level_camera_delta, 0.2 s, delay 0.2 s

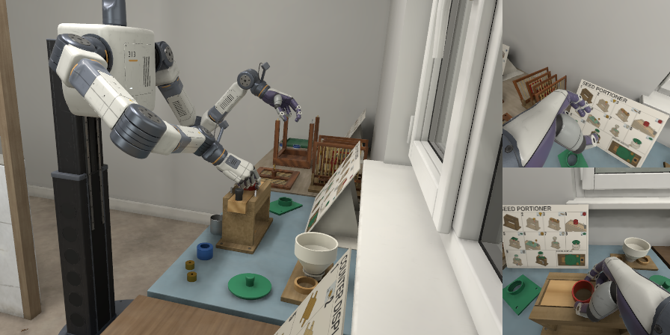R 12 414 1238, 30 81 51, 86 1 -51, 27, tips 15 17 124, 15 74 125, 7 45 63, -10 42 56, -22 42 51. L 158 230 1480, 35 71 -62, -87 0 -49, 42, tips 15 -18 124, 24 -75 125, 6 -75 125, -10 -40 66, -21 -39 60. Base. Camera 585, 1 28 96, 100 -5 0

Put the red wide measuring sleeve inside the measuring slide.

R500501500500500500499t500499500i500501500m500499500r500499501l500500500 L497540510506500503541t500521500i500479500m500479500r500500499l500500500 B500500500
